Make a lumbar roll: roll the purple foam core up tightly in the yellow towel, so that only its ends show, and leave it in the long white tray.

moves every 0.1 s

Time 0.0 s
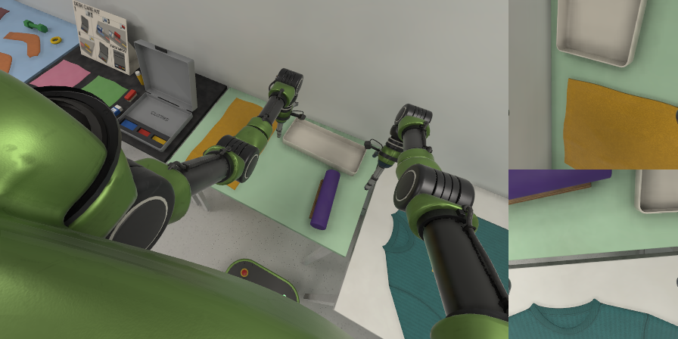C562 R613695352500600500548500588126t500425646i512574647m488574647e588608293 L535693413523588542458548423126t500575645i512426647m488426647e488631327

R499498497t500501500i500499500m500499500 L499499498t500499500i500501500m500501500
R499501501503502497500t500505500i500495500m500495500 L499499491503502498500t500491500i500509500m500509500
R499505508508506493500 L499499478508505496500t500488500i500512500m500512500
R496509512512509489500i500498500m500498500 L497501464511508494500t500489500i500511500m500511500
R494510513513512487500t500508502i500495501m500495501 L493502452512509494500t500489500i500511500m500511500
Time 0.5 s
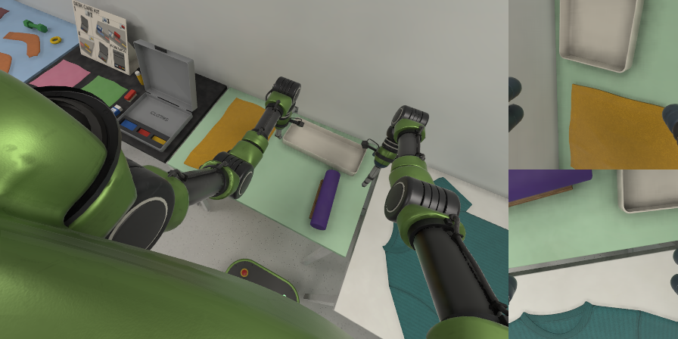C562 R612697355508599508553489584122t500430646i512569647m488569647e585615289 L534693406529583548456556430107t500563646i512438647m488438647e484638318

R492509511513515487500t500501500i500499500m500499500 L489504447510510495500t500489500i500511500m500511500
R490508509512516488500t500508502i500493502m500493502 L487506445508510497500t500489500i500511500m500511500
R488508507512518489500t500498499i500501499m500501499 L486509446506509498500t500489500i500511500m500511500
R486507505511518491500t500497499 L485511447504508499500t500489500i500511500m500511500
R484507502510520492500 L483512447502508500500t500489500i500511500m500511500
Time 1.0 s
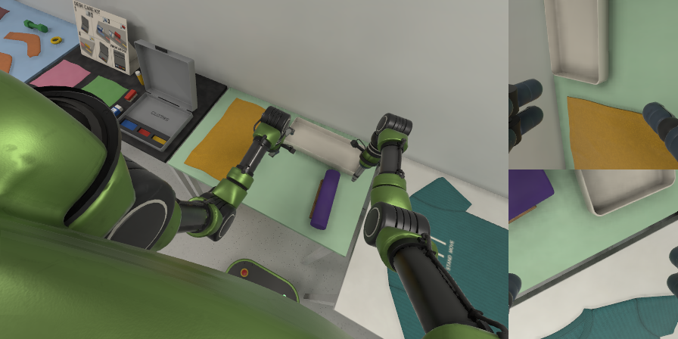C562 R609701360528594519568466565117t500432646i512567647m488567647e577628280 L529697384539577551450564442074t500546646i512455647m488455647e472651295

R482506499510520494500 L482513448501508500500t500489500i500512500m500512500
R480506496510521495500 L481514448500507501500t500489500i500512500m500512500
R479505494509521496500 L479514449500507501500t500488500i500512500m500512500
R478505492509521497500 L479515449499507502500i500507500m500507500
R477506491508521499500 L478515450498507502500t500491498i500507499m500507499
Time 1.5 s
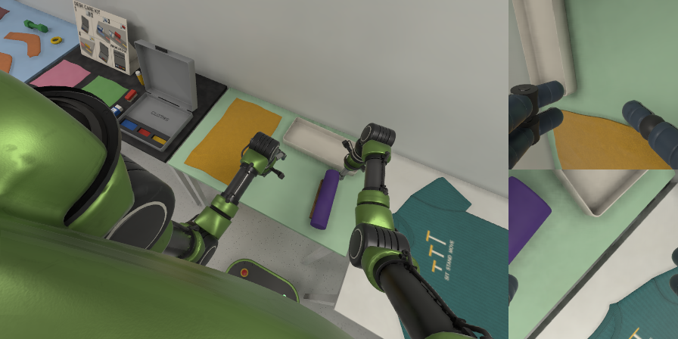C562 R601703359540589521581455537120t500431646i512568647m488568647e570638272 L521703363543577547443563447044t500531646i512470647m488470647e461655276

R475506489508522500500 L478515451498507503500t500496500i500504500m500504500
R474506488507522501500 L477515451497506503500t500492498i500506499m500506499
R473506486507522502500 L476515451497506503500t500483495i500513497m500513497
R472507484506522503500 L475515451496506503500t500495499i500504499m500504499
R471507482506522504500 L475515452496506504500t500505502i500498501m500498501
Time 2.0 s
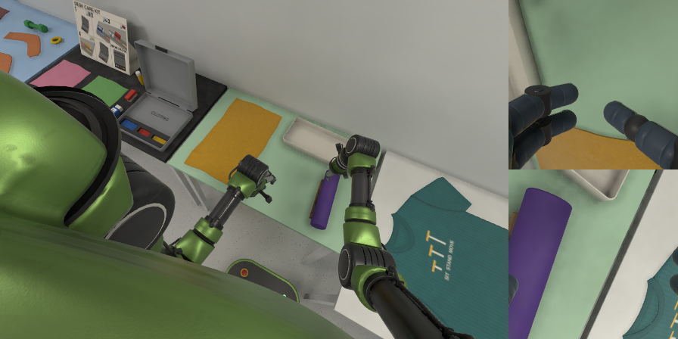C562 R590706354544588515589455505120t500431646i512568647m488568647e564644262 L511709343543581539436558450021t500518643i512480645m488480645e450654260

R470508481505522505500 L475515452495506504500
R469508480504522507500 L474514453495506504500
R469508480504522508500 L473514453495506504500
R468508479504521508500 L473513453494506504500
R467508479503521509500 L472513453494506505500
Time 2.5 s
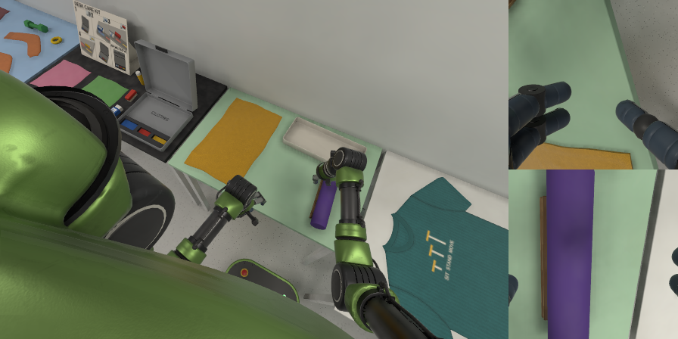C562 R577710346539592507589464473120t500431646i512568647m488568647e560649252 L501716323541586529428551452035t500526646i512475647m488475647e440650247

R473506482502517507500 L478509462495505504500
L486505477
hold
hold
R500500499
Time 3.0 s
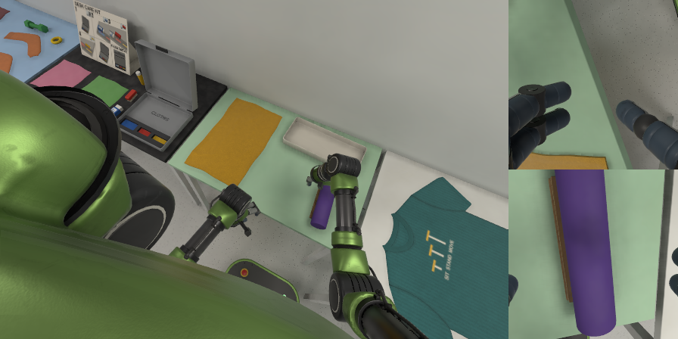C562 R572711342535594504587469462120t500431646i512568647m488568647e558651248 L496718316540588525425547453035t500527646i512475647m488475647e436648242

R500500499
hold
hold
R500498498 L500499498
R500498498 L500499497
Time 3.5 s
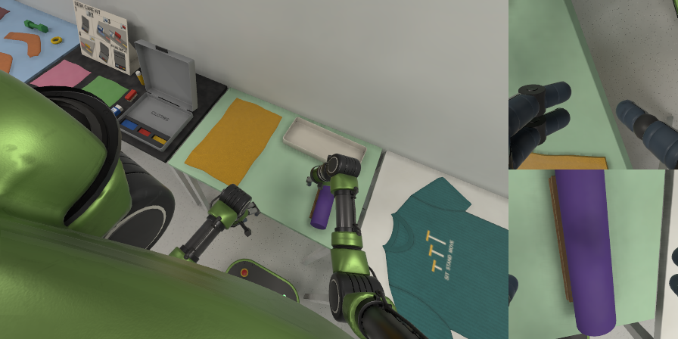C562 R572711342535594504587469462120t500431646i512568647m488568647e558651248 L496718316540588525425547453035t500527646i512475647m488475647e436648242

R500499498
hold
hold
hold
R504517498501500502500t500504500i500495500m500495500
R508536498502500504500t500511500i500488500m500488500
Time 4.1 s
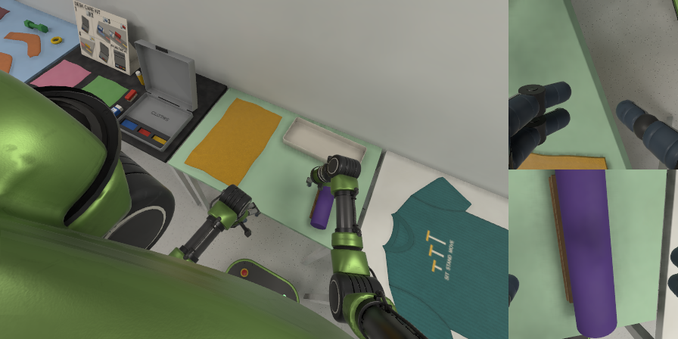C562 R572713342534594504588470462115t500433646i512565647m488565647e558651247 L496718315540588525425547453035t500527646i512475647m488475647e435648242

R511549497502500505500t500511500i500488500m500488500
R512550497502500505500t500511500i500488500m500488500
R512546497502500504500t500511500i500488500m500488500
R511541497502499504500t500511500i500488500m500488500
R510535497502499504500t500511500i500488500m500488500
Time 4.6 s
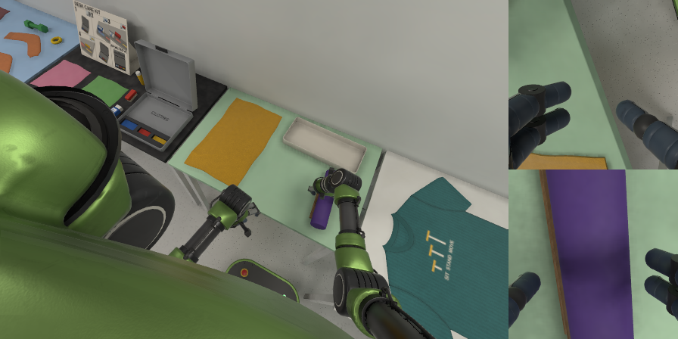C562 R577733341528596506589476462078t500451646i512546647m488546647e561650249 L496718315540588525425547453035t500527646i512475647m488475647e435648242

R508528498502500503500t500511500i500488500m500488500
R506518498502500502500t500511500i500488500m500488500
R503509498t500511500i500489500m500489500
Rt500502499i500499500m500498500
Rt500508498i500494499m500494499
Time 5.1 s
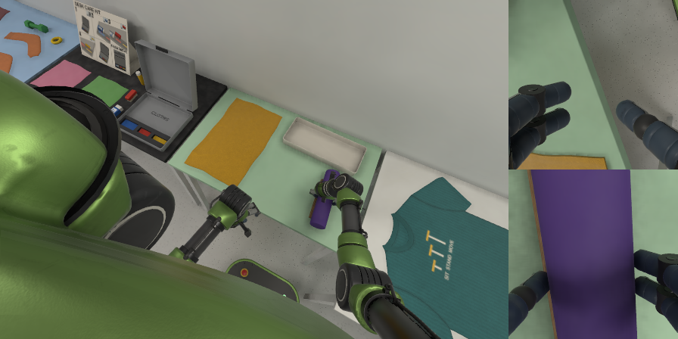C562 R579739341526596508590479462063t500459646i512538647m488539647e563649252 L496718316540588525425547453035t500527646i512475647m488475647e435648242

Rt500515497i500489498m500489498
Rt500516498i500486498m500486498
Rt500517498i500485498m500484498
hold
R499494498
R498480497500498499500
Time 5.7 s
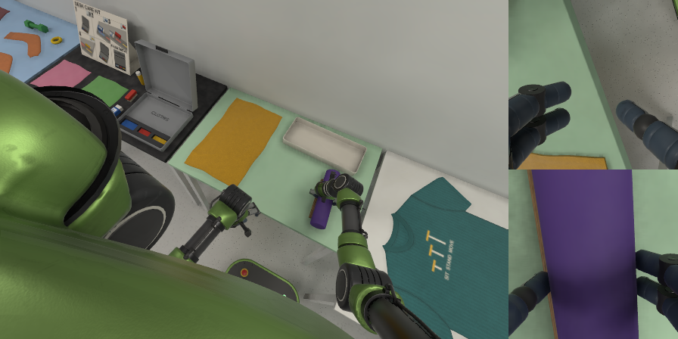C562 R579739341526596508590479462061t500460645i512538646m488538646e563649252 L496718316540588525425547453035t500527646i512475647m488475647e435648242

R494467494500494499500
R490460491500490498500
R485463486500485497500
R481470483500481496500
R478479481500478496500
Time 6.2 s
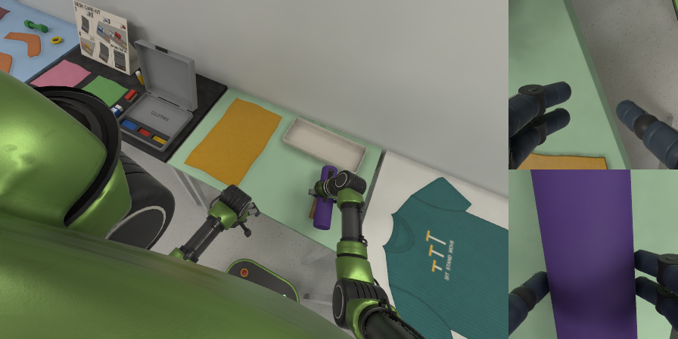C562 R574725337527595513594477476061t500460645i512537647m488538646e560652243 L496717315540588525425547453035t500527646i512475647m488475647e435647242

R477487481500476496500
R478493481500476495500
R478496480500476495500
R477497480500476495500
R477498480500476496500
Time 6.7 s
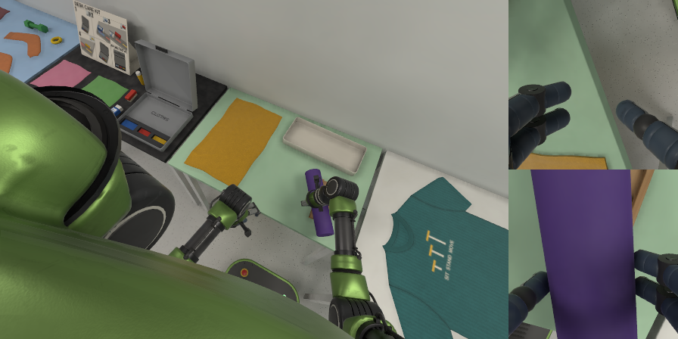C562 R565722330527593523595470509061t500460645i512537647m488538646e557654234 L496718315540588525425547453035t500527646i512475647m488475647e435648242

R477498480500476496500
R477498480500476496500
R477498480500476496500
R478498480500476496500
R482498484500481496500
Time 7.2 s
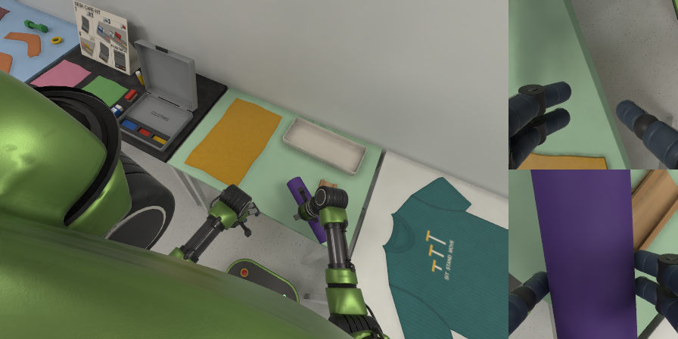C562 R555721322523592532584464541061t500460645i512537647m488538646e555655226 L496718315540588525425547453035t500527646i512475647m488475647e435648242

R489499490500488498500
R495499495
hold
hold
hold
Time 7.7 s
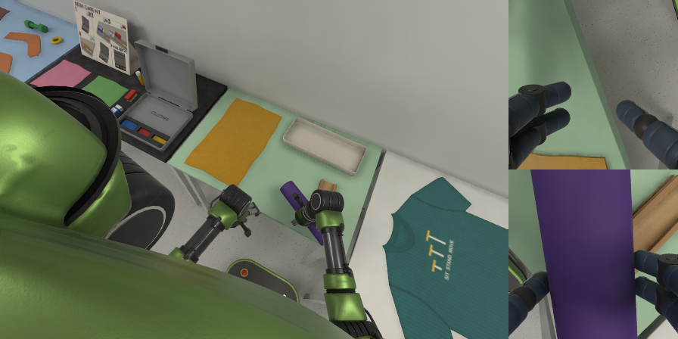C562 R552721320521591534578463550061t500460645i512537647m488538646e555655224 L496718315540588525425547453035t500527646i512475647m488475647e435648242

hold
hold
R500500500
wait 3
R500499499
B504503504
B512508510
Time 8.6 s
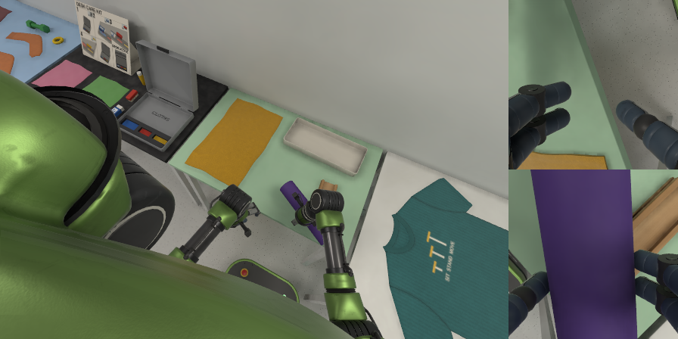C562 R552721321521591534578463550061t500460645i512537647m488538646e555655224 L496717316540588525425547453035t500527646i512475647m488475647e435648243

B521515518
B529521525
B536526531
B542531536
B546535541
